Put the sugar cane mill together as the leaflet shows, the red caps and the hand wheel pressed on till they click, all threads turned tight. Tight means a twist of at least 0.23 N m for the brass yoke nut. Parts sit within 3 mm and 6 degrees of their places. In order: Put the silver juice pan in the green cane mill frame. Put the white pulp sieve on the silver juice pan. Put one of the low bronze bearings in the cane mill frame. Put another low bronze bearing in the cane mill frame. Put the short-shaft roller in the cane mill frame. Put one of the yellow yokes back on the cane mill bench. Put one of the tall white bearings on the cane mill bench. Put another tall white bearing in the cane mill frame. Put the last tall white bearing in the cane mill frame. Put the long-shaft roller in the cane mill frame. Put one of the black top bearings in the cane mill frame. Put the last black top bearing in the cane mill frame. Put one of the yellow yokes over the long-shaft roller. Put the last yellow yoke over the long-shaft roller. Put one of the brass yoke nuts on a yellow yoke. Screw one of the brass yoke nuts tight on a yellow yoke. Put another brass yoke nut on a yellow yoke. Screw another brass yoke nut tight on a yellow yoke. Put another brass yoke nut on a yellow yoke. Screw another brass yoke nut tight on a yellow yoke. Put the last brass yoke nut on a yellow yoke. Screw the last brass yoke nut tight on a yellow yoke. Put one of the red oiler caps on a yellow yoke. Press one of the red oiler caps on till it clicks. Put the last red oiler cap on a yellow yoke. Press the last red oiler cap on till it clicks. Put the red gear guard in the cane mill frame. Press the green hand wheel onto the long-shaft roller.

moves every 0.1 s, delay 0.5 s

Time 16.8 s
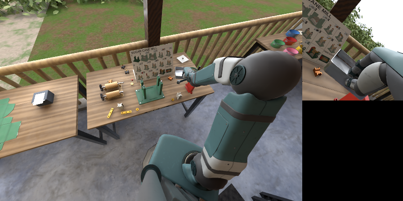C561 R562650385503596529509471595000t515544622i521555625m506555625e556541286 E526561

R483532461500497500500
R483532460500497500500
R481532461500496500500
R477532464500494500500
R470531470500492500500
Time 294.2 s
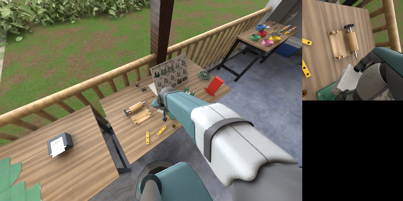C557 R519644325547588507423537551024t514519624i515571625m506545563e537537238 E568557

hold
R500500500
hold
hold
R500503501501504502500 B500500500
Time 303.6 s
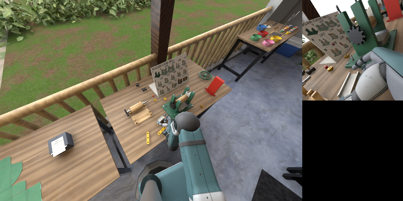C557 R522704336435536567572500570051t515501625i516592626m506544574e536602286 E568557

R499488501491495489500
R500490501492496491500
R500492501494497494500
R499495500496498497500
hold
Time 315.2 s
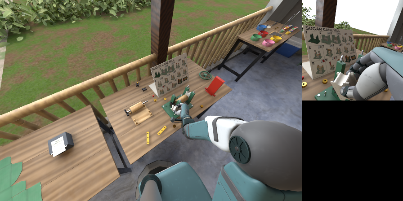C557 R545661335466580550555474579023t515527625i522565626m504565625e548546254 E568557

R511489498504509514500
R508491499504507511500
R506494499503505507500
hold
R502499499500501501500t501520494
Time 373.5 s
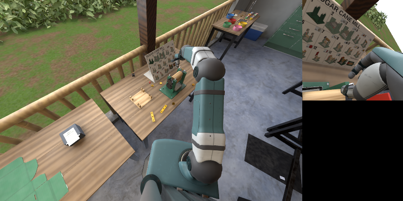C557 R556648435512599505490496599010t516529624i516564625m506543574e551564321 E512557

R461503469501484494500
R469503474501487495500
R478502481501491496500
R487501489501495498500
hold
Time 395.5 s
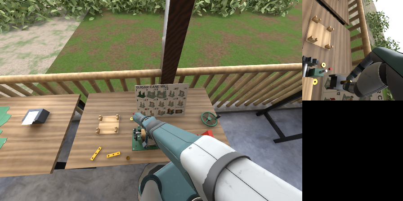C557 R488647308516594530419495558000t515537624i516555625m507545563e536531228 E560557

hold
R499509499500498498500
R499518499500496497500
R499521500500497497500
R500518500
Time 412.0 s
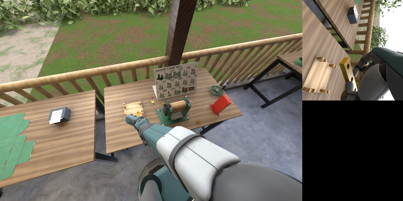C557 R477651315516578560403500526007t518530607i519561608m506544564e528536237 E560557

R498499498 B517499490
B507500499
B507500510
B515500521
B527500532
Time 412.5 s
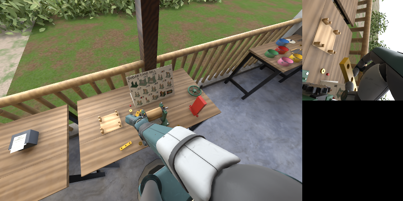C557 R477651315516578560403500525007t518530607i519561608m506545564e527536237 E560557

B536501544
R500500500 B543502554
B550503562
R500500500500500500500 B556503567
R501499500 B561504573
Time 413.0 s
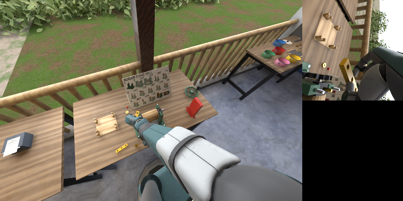C557 R477651315516578560403500525007t517531607i519561608m506545563e528536238 E560557

B563504577
B565505579
R499500500 B565505579
B564505577
B562505573
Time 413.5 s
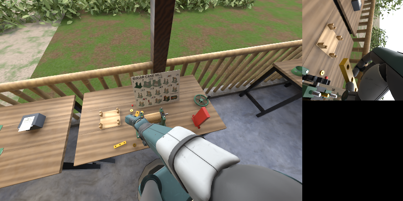C557 R477651315516578560403500525007t517531607i519561608m506545563e527536237 E560557

B558504569
R500500500 B553504562
B546503554
B538502545
B530502534
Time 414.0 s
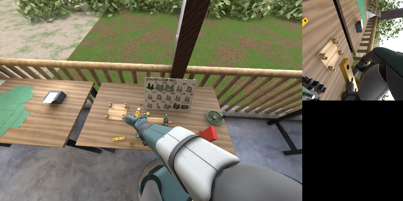C557 R476651315516578560403500525007t517531607i519561608m506545563e527536237 E560557

R500499499 B521501525
B512501513
R500499500
hold
R500500500
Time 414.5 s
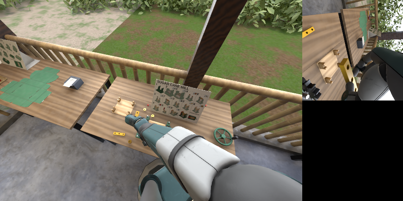C557 R476651315516578560403500525007t517531607i519561608m506545563e527536237 E560557

hold
hold
hold
R509504501499502499500 B500500500
R519510502498504499500
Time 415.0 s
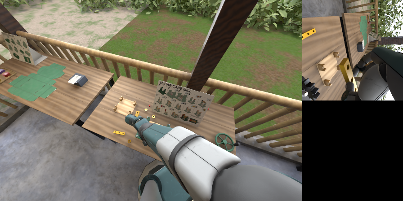C557 R477651315516578560403500525007t517531607i519561608m506545563e527536237 E560557

R527515502498505499500
R531517502497506498500
R527514502497506498500
R520510502498504499500t499505497i501489494
R511505501
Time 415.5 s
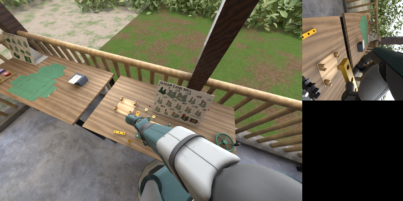C557 R478652315517579559404501526007t517531607i519561608m506545563e528536238 E560557

hold
R501500500500500500500
hold
hold
R501501499
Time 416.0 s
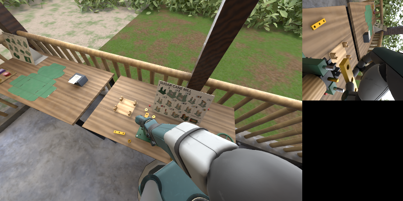C557 R491659316524581554407504535007t517530607i518561608m506545563e529537242 E560557

R500504499
R500505499
R500505499
R500505498
R500505498499500500500
R500505499
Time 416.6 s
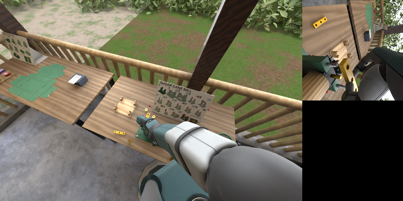C557 R493660316525580554407505536008t517530607i518561608m506545563e529537242 E560557

R499505499
R500506499
R500505500
R500505500
R500505500
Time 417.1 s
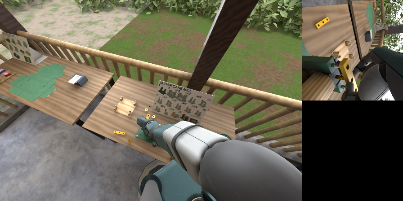C557 R493663315525581553407505536008t517530607i518561608m506545563e528539244 E560557

R500506500
R500504500
R500502499
hold
hold
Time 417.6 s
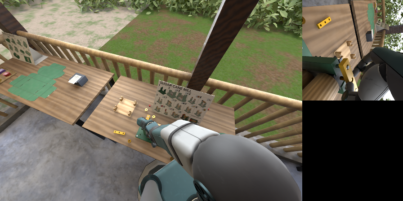C557 R492666315525581553407505536008t517530607i518561608m506545563e526540247 E560557

hold
Rt499503498i501494496
Rt500501500i500499500
Rt500498500i500502500
Rt500495500i500504500
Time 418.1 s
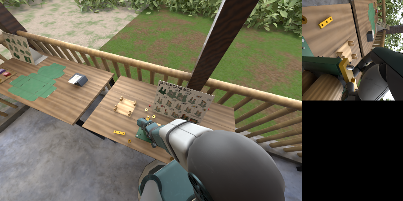C557 R492668315525581553407505536008t517530607i518561608m506545563e525542248 E560557

Rt500494500i499508500m500499502
Rm500498506
Rt500499499m500498507
Ri499503500m500499507
R500495501i499503500m500500506
R500484501i499504500
R499477500500501501500i500502500
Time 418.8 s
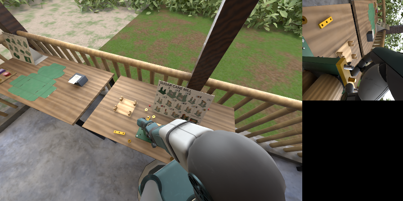C557 R492668315525581553407505536013t517526607i518565608m506545563e525541248 E560557

R499477500498504504500i500499500
R498483502496507506500
R498491504495510509500i500499500
R497496505494512511500
R497499504494513512500
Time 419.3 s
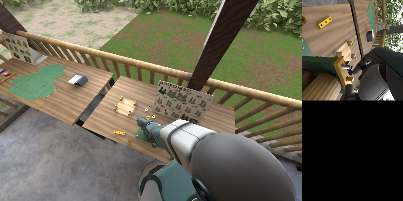C557 R493665315525581553407505536016t517525606i517569608m506543573e527540246 E560557

R497500504494513512500
R497500505494513512500
R497501505494513512500
R497501504494513512500
R497500503494513512500
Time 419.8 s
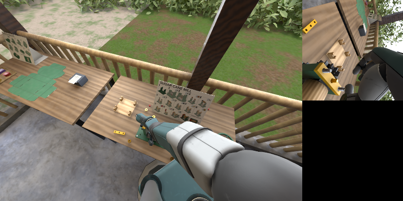C557 R491658316521587544413496549015t517525606i517568608m506543574e530537241 E560557

R497500503494513512500
R498501504494513512500
R498501504494513512500
R498501503494513512500
R498501503494513512500
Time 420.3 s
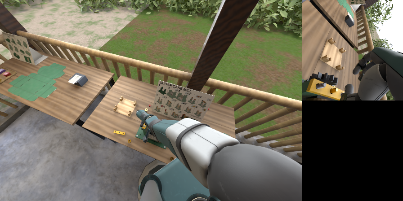C557 R489659318509595529430485570015t517525606i517568608m506543574e529538243 E560557

R497501504494513512500
R497502504494512512500
R498502503494512512500
R498501503494512512500
R498501503494512512500
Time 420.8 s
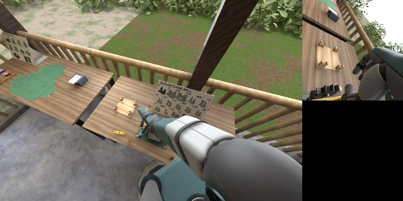C557 R487659319493598518453481586015t517525606i517568608m506543574e529539245 E560557

R498502503494512512500
R498502503494513512500
R498501502494512512500
R498501502495512512500
R498502502495511511500
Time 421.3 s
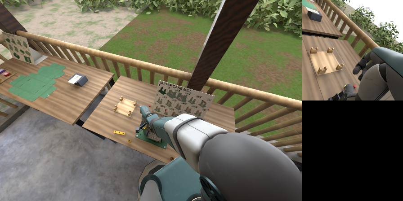C557 R485660321474596510479484596015t517525606i517568608m506543574e528540247 E560557

R498502502495510510500
R498501502496507508500
R499501501498504505500
R500500500499502502500
hold
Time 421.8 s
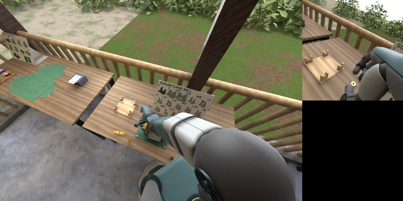C557 R482660323455589508505493600015t517525606i517568608m506543574e528541249 E560557

hold
hold
B497500499
B488500497
B474500494
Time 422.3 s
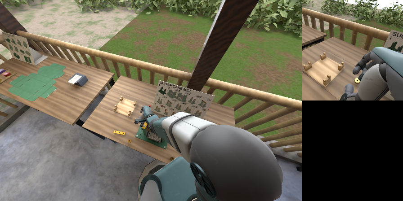C557 R481661323446584509517500599015t517525606i517568608m506543574e527542251 E560557

B460500491
B449500489
B442501488
B439501486
B441501487
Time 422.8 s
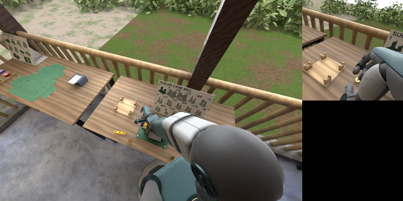C557 R481661323446583509517500599015t517525606i517568608m506543574e527542251 E560557

B446500489
B455500491
B466500492
B480500494
hold
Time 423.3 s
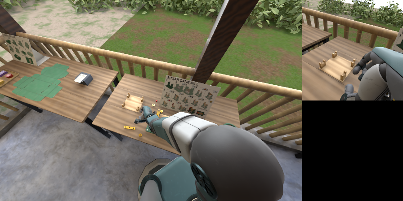C557 R481661323446584509517500599015t517525606i517568608m506543574e530542252 E560557

hold
hold
hold
hold
hold
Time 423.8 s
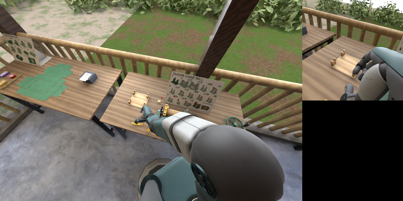C557 R482661324446584509517500599015t517525606i517568608m506543574e528542251 E560557

hold
hold
R498511499t500498500i500502500
R497523498500499500500
R494535498t500498500
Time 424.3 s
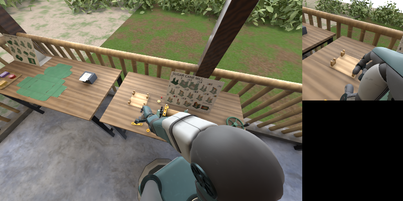C557 R481661323446584509517500599015t517525606i517568608m506543574e527542251 E560557

R492543497500498500500
R492548497500498500500
R493549496500498500500
R493547496
R493544496501498500500
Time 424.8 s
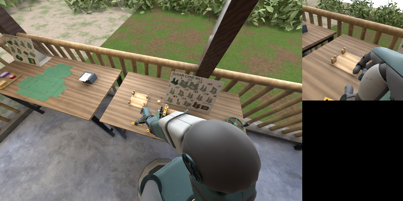C557 R480667323446584509516500599018t517524606i517570608m506543574e525545254 E560557

R495534497
R497523498
R499511499500500500500
hold
R500500500
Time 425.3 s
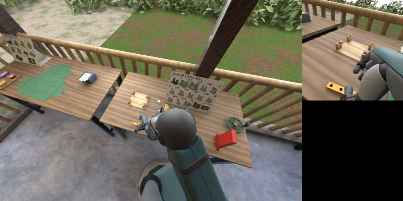C557 R476693321446584507513500599018t517523606i517570608m506543574e515563269 E560557

hold
R499501501
R496505505
R492511510500500501500
R488517514
R487520516
R491520512
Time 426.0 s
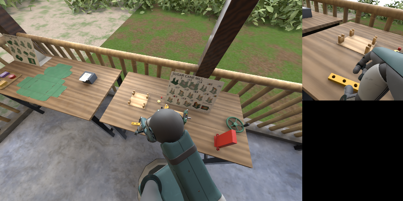C557 R475702320446584506511500599018t517523606i517570608m506543574e511573274 E560557

R495519507
R498517503
R500514501
R501508500
hold
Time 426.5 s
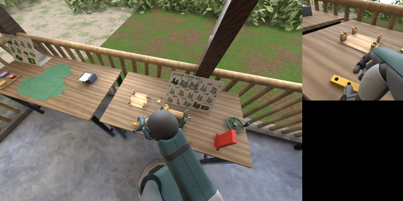C557 R470708326445583506511500599018t517523606i517570608m506543574e508580277 E560557

hold
R500500500t500505500i500495500
hold
Ri500495500
Ri500495500
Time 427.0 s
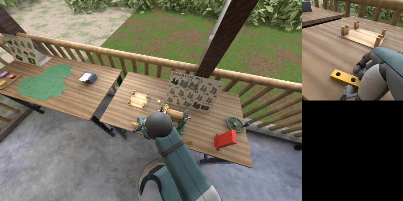C557 R468717328445583506511500599018t517523606i517570608m506543574e507589279 E560557

Rt500501500i500495500
Rt501502500i501495500
Rt501503500i501495500
Rt500504500i500500499
Rt500501499i501497498
Rt500504497i501494496m500500497
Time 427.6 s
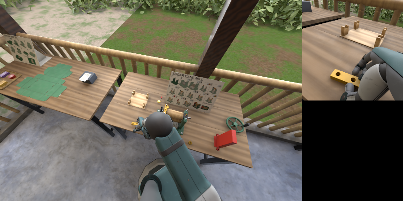C557 R468717328445583506511500599011t517528606i517565608m506543574e507589279 E560557

R500498500t500507496i501490495
R500489500i501492496m500500497
R501479501t501508497i502490496m500500497
R504471505500501500500m500500497
R507465510500502500500m500500497
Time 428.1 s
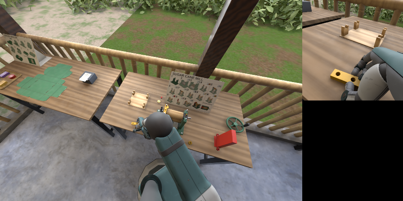C557 R468717328445583506511500599007t518530606i518562608m506543574e507589279 E560557

R512462517500504500500
R517461522500505500500t500508496m500500497
R519460524500505500500
R520460523500505500500
R520460523500506500500m500501498
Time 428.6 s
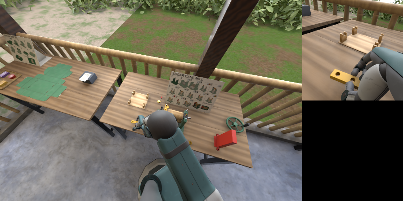C557 R470707329445583507512500599006t518531607i518561609m506544569e509582278 E560557

R521461523500506500500
R522461523500505500500
R522461522500505500500
R523461522500505500500
R524461521500505500500
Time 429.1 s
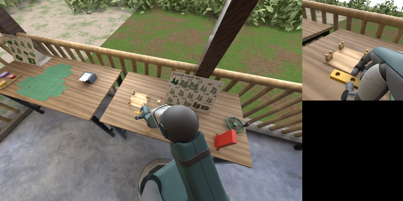C557 R478688340446583511520500598006t518531607i518561609m506544565e518566273 E560557

R524463520500505500500
R522466518500505500500
R517474514500504500500
R512482509
R507491505
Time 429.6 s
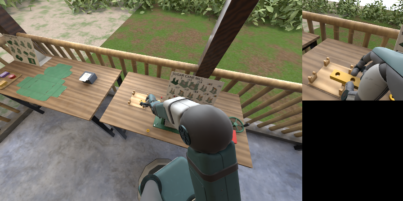C557 R490665353447583517531500595007t518531607i518561609m506545564e528554266 E560557

hold
R501499500
R500499500500500500500
hold
hold
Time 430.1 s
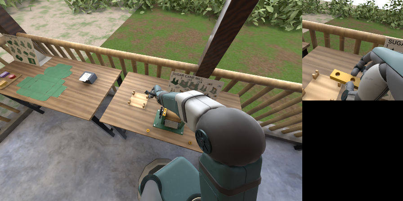C557 R499651361448583520537501593007t518531607i518561609m506545564e534548261 E560557

R501500499 B500500494
B500500483
B500500469
R501499500 B500500457
R501499500 B500500447
R501499500 B500500438
